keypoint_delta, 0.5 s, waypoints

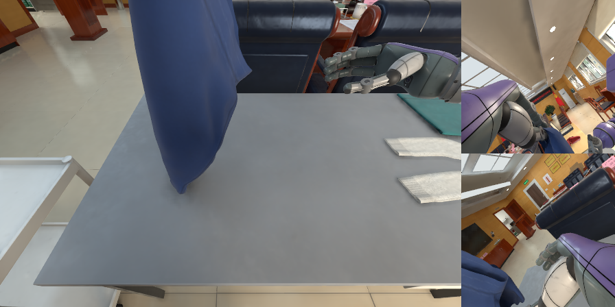R 192 147 312, -96 26 -1, -1 0 100, 69, tips 15 5 124, 21 89 125, 4 89 125, -12 90 122. L -82 -178 311, 76 64 -9, -64 77 8, 0, tips 15 -40 124, 22 -51 126, 4 -48 125, -12 -47 122. Base. Head 0 49. Camera 1208, 0 75 66, 100 0 0

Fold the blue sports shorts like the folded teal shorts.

R498498506501500501499500491t500502500i500499500m500499500r500499500 L499499499t506457473i496529484m501512493r500500500 B500500500
